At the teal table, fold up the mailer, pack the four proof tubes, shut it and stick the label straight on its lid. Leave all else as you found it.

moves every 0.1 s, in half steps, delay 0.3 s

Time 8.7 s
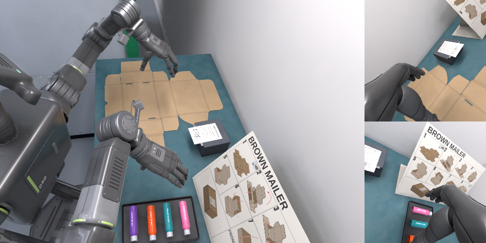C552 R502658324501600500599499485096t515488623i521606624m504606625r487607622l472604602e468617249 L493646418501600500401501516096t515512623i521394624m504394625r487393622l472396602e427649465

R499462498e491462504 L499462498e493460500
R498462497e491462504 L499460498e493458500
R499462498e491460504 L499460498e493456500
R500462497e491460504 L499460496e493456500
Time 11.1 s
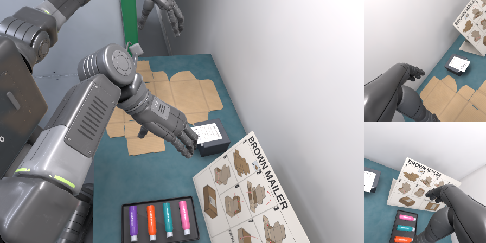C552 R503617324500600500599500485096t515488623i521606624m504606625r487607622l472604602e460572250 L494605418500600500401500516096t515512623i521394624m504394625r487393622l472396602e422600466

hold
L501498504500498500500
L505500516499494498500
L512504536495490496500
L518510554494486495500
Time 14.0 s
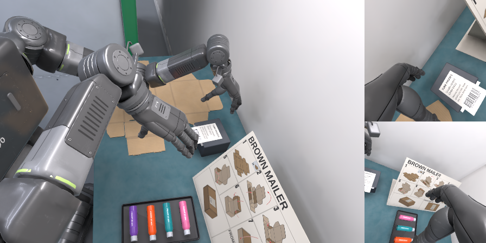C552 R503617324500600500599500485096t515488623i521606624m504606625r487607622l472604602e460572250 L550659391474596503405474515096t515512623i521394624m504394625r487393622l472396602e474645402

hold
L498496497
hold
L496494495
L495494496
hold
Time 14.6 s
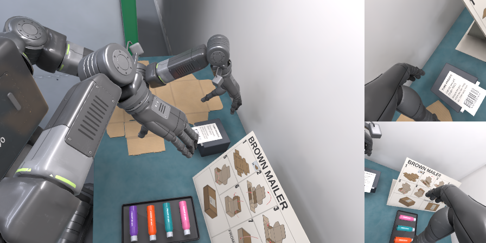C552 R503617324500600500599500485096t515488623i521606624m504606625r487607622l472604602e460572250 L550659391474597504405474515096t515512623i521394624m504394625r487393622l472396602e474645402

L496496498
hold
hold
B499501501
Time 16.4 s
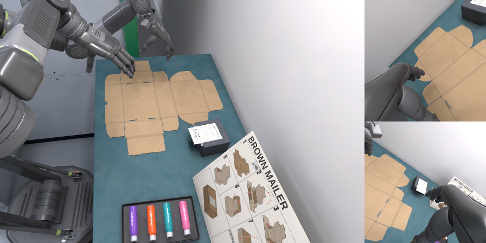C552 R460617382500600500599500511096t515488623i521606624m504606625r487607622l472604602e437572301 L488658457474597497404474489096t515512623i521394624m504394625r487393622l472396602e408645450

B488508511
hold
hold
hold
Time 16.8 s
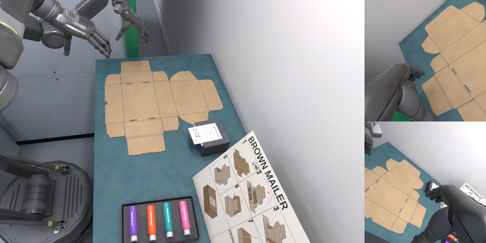C552 R439617401500600500598500521096t515488623i521606624m504606625r487607622l472604602e426573315 L458658479475597494406474479096t515512623i521394624m504394625r487393622l472396602e385645462

hold
L493496504
hold
hold
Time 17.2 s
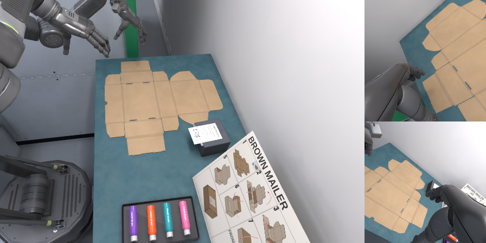C552 R439617401500600500598500522096t515488623i521606624m504606625r487607622l472604602e426573317 L458658479474596494406474479096t515512623i521394624m504394625r487393622l472396602e383645462

hold
hold
R499498496
R494500502502500501500
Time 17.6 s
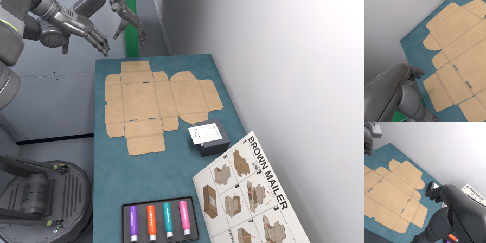C552 R438617402500600500598500522096t515488623i521606624m504606625r487607622l472604602e425572317 L457658480475597494406474479096t515512623i521394624m504394625r487393622l472396602e383645463

R489504511508502508500 L496496499
R483510521517506516500
R480512533528510526500e508522500
R472514543535514536500e508524500
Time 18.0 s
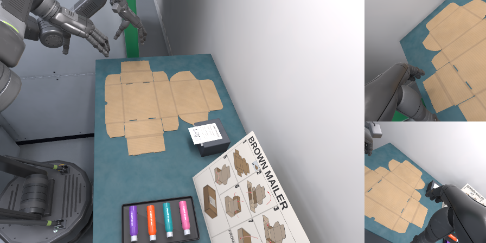C552 R438617402500600501598500522096t515488623i521606624m504606625r487607622l472604602e426573317 L457658480475597494406474479096t515512623i521394624m504394625r487393622l472396602e383645463

R467514553543518544500e510532499
R460510565550524555500e514548498
R461498571554530566500e515556500
R463486575557538578500e514562498
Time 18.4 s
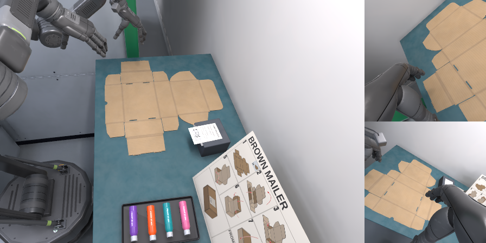C552 R434620409484597518598513517096t515488623i521606624m504606625r487607622l472604602e427577317 L457658480475597494406474479096t515512623i521394624m504394625r487393622l472396602e383645463

R471470574560544589500e513570501
R484456571561550601500e510572499
R505444565561556616500e507584494
R533434553559560625500e503586497
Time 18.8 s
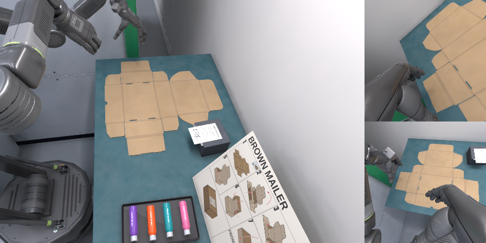C552 R425619426453568556585551509096t515488623i521606624m504606625r487607622l472604602e430587318 L457658480475597494406474479096t515512623i521394624m504394625r487393622l472396602e383645463

R565434538558560635500e500588492
R597442519556560644500
R628462498556560650500
R651480475557558654500
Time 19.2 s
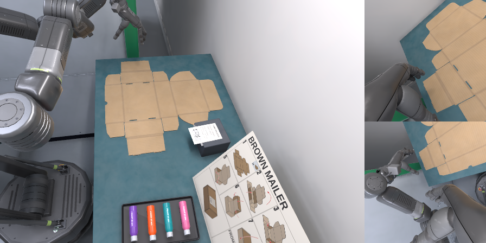C552 R426607441456498590531594517096t515488623i521606624m504606625r487607622l472604602e431602317 L457658480475597494406474479096t515512623i521394624m504394625r487393622l472396602e383645463

R667518452560554656500
R677556428564554657500
R674590410567554652500
R657616399569554643500
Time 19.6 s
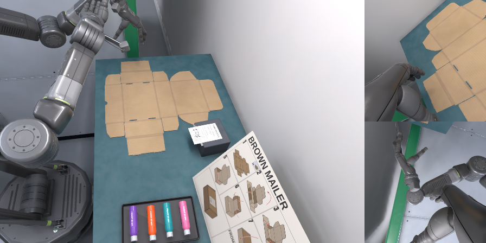C552 R452596442526451583453569555096t515488623i521606624m504606625r487607622l472604602e430620316 L457658480475597494406474479096t515512623i521394624m504394625r487393622l472396602e383645463

R631634395569552630500e462578498
R602644397570554618500e461570502
R572636407565552600500e465558508
R546634419558552590500e468550511
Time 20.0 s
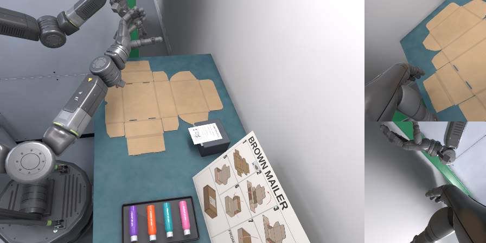C552 R490613425589488544455476586096t515488623i521606624m504606625r487607622l472604602e424637313 L457658480475597494406474479096t515512623i521394624m504394625r487393622l472396602e383645463

R526624429550548577500e470542512
R508612440543544567500e475536513
R496602449537540558500e477530513
R488590458530536550500e481524514
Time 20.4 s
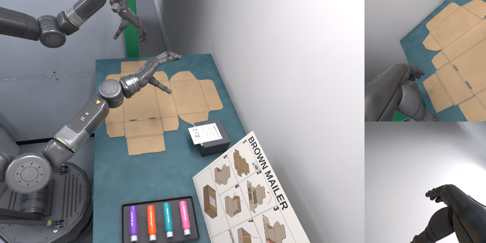C552 R507644405588544518522429567096t515488623i521606624m504606625r487607622l472604602e417649314 L457658480475597494406474479096t515512623i521394624m504394625r487393622l472396602e383645463

R486576464524532541500e484518511
R486558473517526533500e488514510
R486544481513518523500e492510508
R490524486508512514500
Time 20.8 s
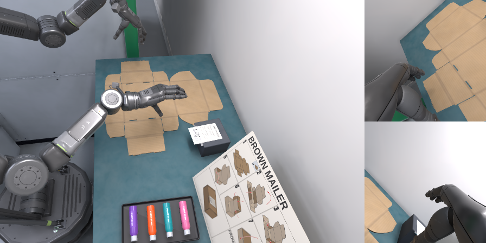C552 R506667395566574512567434535096t515488623i521606624m504606625r487607622l472604602e412655315 L457658480475597494406474479096t515512623i521394624m504394625r487393622l472396602e383645463

R493510491
hold
hold
hold
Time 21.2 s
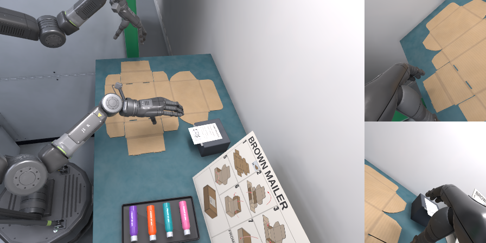C552 R503678391554584512582445518096t515488623i521606624m504606625r487607622l472604602e410658317 L457658480475597494406474479096t515512623i521394624m504394625r487393622l472396602e383645463

hold
hold
R497494497
hold
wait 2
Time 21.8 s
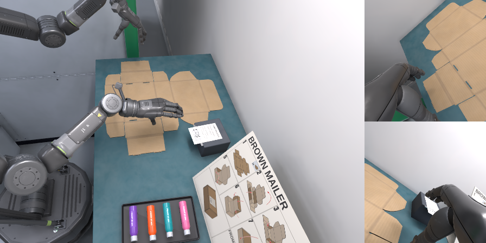C552 R503678390553584511582446517096t515488623i521606624m504606625r487607622l472604602e410658317 L457658480475597494406474479096t515512623i521394624m504394625r487393622l472396602e383645463

E496500
E479501
E450501
E415502
E385503
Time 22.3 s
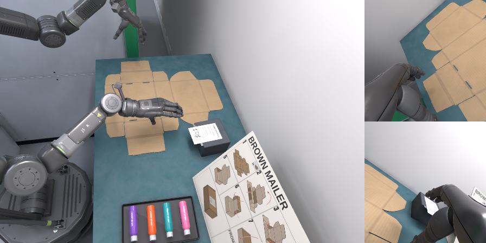C552 R503678390553584511582446517096t515488623i521606624m504606625r487607622l472604602e410658316 L457658480475597494406474479096t515512623i521394624m504394625r487393622l472396602e383645463

E363504
E355505
E359505
E377504
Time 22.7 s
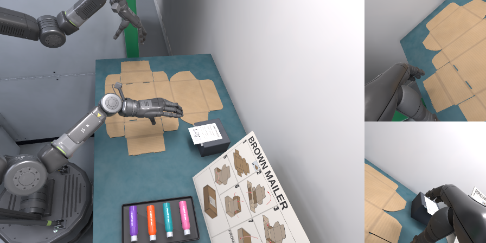C552 R503678390553584511582446517096t515488623i521606624m504606625r487607622l472604602e410658316 L457658480475597494406474479096t515512623i521394624m504394625r487393622l472396602e383645463

E406503
E443501
hold
hold
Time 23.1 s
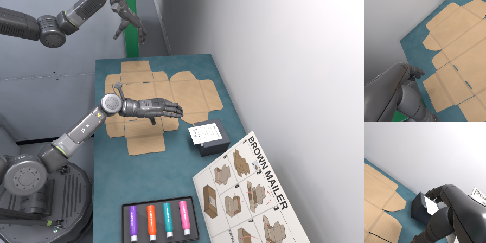C552 R503678390553584511582446517096t515488623i521606624m504606625r487607622l472604602e410658316 L457658480475597494406474479096t515512623i521394624m504394625r487393622l472396602e383645463

hold
hold
hold
hold
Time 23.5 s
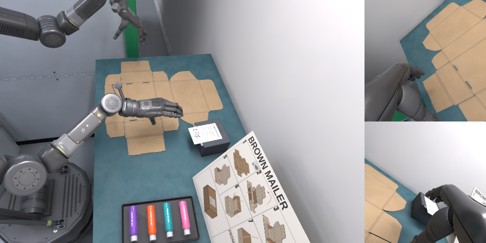C552 R503678390553584511582446517096t515488623i521606624m504606625r487607622l472604602e410658316 L457658480475597494406474479096t515512623i521394624m504394625r487393622l472396602e383645463

Rt513505501m500493500r500495500l500495503
Rt518511501i501496501m500485501r500486503l499489506
Rt517525502i501485504m499485501r498485503l496487506
Rt510532502i501485504m498491503r497485502l497487505
Rt506533499i500485503m498492503r498485501l498486504
Rt505533495i500487501m499492502r500485500l498486503
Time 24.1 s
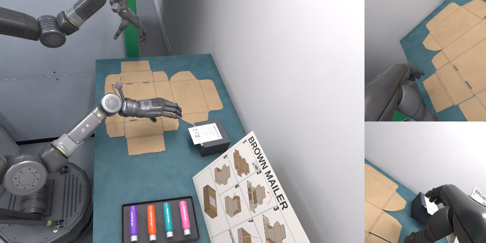C552 R503678390553584511582446517089t529496624i522603625m504596626r487598623l471597606e410658316 L457658480475597494406474479096t515512623i521394624m504394625r487393622l472396602e383645463

Rt505529492i500492501m500489501r501485499l499486502
Rt505521492i500493500m501489500r501486498l500486501
Rt504512495i499495500m501489500r501487498l502487500
Rt504505497i500498500m501489499r501489498l503489499
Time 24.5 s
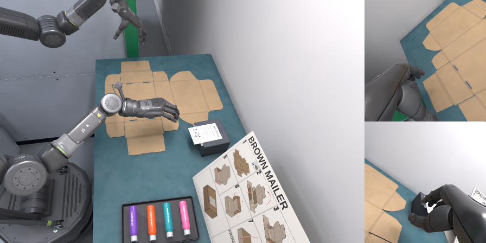C552 R503678390553584511582446517032t538536623i522583629m502585629r485578625l467579612e410658316 L457658480475597494406474479096t515512623i521394624m504394625r487393622l472396602e383645463

Rt504502499i500497500m501489499r501491499l503493499
Rt504500498m501489498r501495499l503495499
Rt504500499i500498500m500489498l502496499
Rt504500498i500499499m500489497 Lt505497501i500497499m500499500
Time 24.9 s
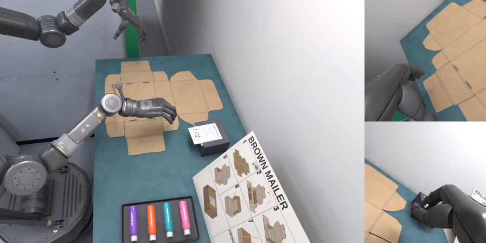C552 R503678390553584511582446517008t543552617i521578629m503572629r486564622l469564612e410658316 L457658480475597494406474479096t515512623i521394624m504394625r487393622l472396602e383645463

Rt504500499l501498499 Lt534476501i501487494m500492499r500497499
Rt504500498i500499499l501498499 Lt557446489i503478488m500478495r499488496l498496497
Rt504500499i500496499 Lt552420469i505469477m500465486r497476488l494493495
Rt504501499i499495499 Lt515412454i504475479m500469484r496473484l491487489
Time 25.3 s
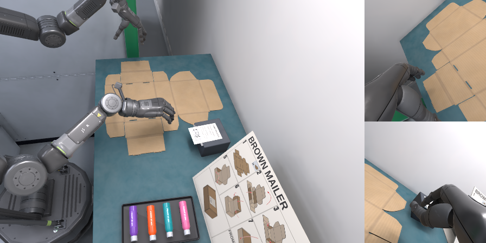C552 R503678390553584511582446517000t548553615i522576629m503558626r487559622l472559610e410658316 L457658480475597494406474479096t516511623i521394624m504394625r487393622l472396602e383645463

Rt504501498i499495498 Lt484434462m501480487r497481487l490485486
Rt504501498i500495498 Li501494493m501490491r498490492l494489489
Rt504500498i500496498 Li501496495m500493493r499491491
Rt504500498 Lt493496498l498496495
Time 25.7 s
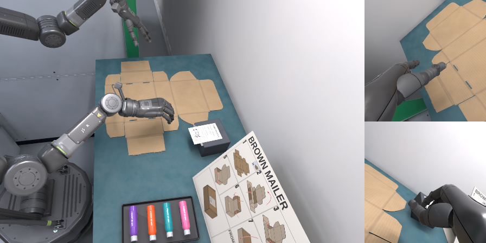C552 R503678390553584511582446517000t554553613i521571627m504555625r487559622l473557609e410658316 L457658480475597494406474479044t577418587i526363604m504356611r484366608l466388597e383645463

R498508498t504500498i500499500 L500520498l498495494
R498524498t504501498 L505560497m500499499
R498540498t503501498 L507592495500502500500
R500546498t503501498 L508602493
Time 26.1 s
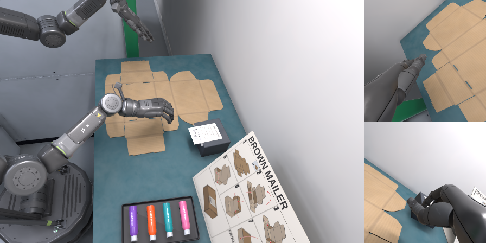C552 R503678390553584511582446517000t559554611i521566625m504555625r487559622l473557609e410658316 L457658480475597494406474479028t557397575i526361602m504347603r483356599l462382591e383645463

R500546498t503501498 L507602495
R498544500t503500498 L507602495
R498534498t503500498 L505580495502502498500
R498516498t503501498 L501538496
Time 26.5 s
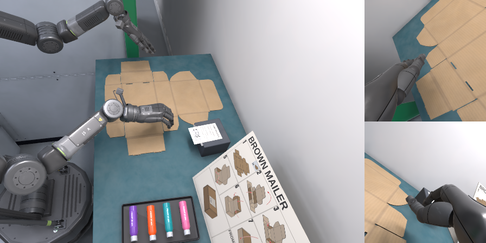C552 R503686390553584511582446517000t563555608i521566625m504555625r487559622l473557609e408660318 L459677480474596494406474480028t555396574i526361602m504346602r483355597l460379588e379651461

Rt503501498 L500506498
Rt503501498 L498496498
Rt503501498
Rt503501498
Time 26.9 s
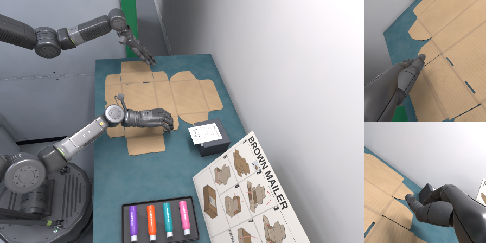C552 R504692390553584512582445517000t567555605i521566625m504555625r487559622l473557609e406661319 L460690480475597495405474480028t555396574i526361602m504346602r483355597l460379588e377655458

Rt503501498
Rt503501498 L498496500
R498498498t503501498
Rt503501497
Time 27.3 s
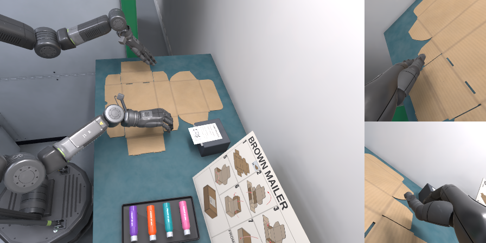C552 R503692390553584511582446517000t571557603i521566625m504555625r487559622l473557609e406661319 L460690480475597495405474480028t555396574i526361602m504346602r483355597l460379588e377656458

Rt503501497
Rt503501497
Rt503501498
R498502498t503501497 L498502500l501500500
R495526497t506503493l502501500 L495528497l501500500
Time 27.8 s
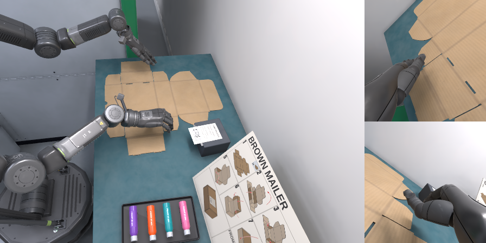C552 R503692390553584511582446517000t575558599i521566625m504555625r487559622l473557609e406661319 L460690480475597495405474480028t555396574i526360602m504346602r483355597l460379588e377656459

R493552496t507504490l503501500e492508510 L491554496
R491560496t508505489l504502499 L491560496l499500500
R495546497t507505489 L495544497500500500500l499497496
R497526497 L497524497
